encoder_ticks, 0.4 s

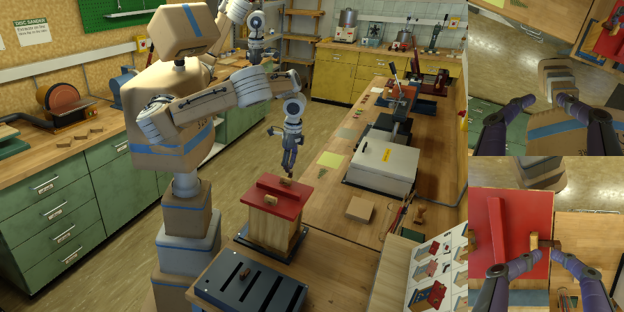R joints 118 7 -114 87 -69 28 102, 419 -115 220, 2 3 -100, 38 92 4, 11, tips 0 -14 144, 0 14 146. L joints 156 14 -105 106 -73 61 -88, 270 131 425, 0 0 -100, 0 -100 0, 30, tips 0 23 146, 0 -23 146. Torso joints 612. Base. Camera 353 -1064 813, -12 85 -51, 99 14 1
3388,2130,753,3033,1259,2361,3208,11,0,-14,144,0,14,146,3825,2212,851,3252,1215,2746,1050,30,0,23,146,0,-23,146,612,0,0,2048

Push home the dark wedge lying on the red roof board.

3408,2172,735,3098,1252,2363,3219,17,0,-17,145,0,17,146,3823,2212,852,3254,1216,2744,1052,30,0,23,146,0,-24,146,613,0,0,2048
